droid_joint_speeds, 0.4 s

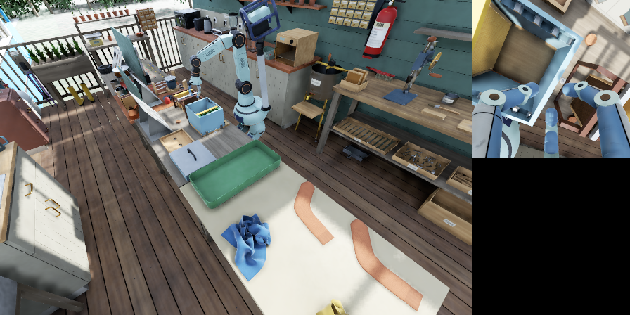R joints 15 -9 111 5 57 75, 378 -93 243, 17 -3 -98, -3 -100 2, 39, tips 0 -28 147, 23 14 146, -23 14 146. Torso joints 172. Base. Camera 1001 1305 984, -41 -58 -70, -79 61 -5

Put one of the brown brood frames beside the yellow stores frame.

[0.58, 0.01, 0.09, 0.17, -0.35, -0.67, 0.73, 0.000, 0.000, 0.000, 0.000, 0.000, 0.000, 0.000, 0.000, 0.000, 0.000, 0.000, 0.000, 0.000]
